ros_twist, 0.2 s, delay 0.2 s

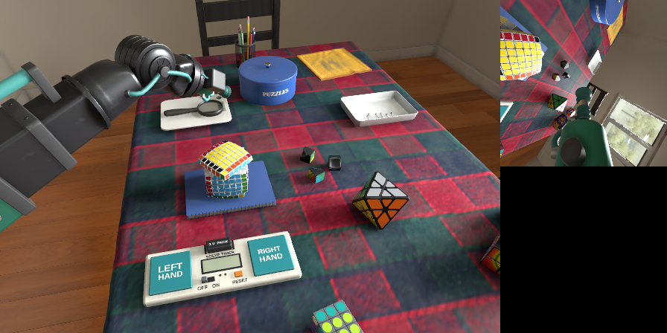R 495 -557 1016, 50 -62 -61, 68 -16 72, 40. Camera -63 -513 1336, 72 -11 -68, -18 -98 -3

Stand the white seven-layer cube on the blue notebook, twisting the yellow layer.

twist: {linear: {x: 0.000, y: 0.001, z: 0.002}, angular: {x: 0.00, y: 0.00, z: 0.00}}
gripper: {position: 0.040}
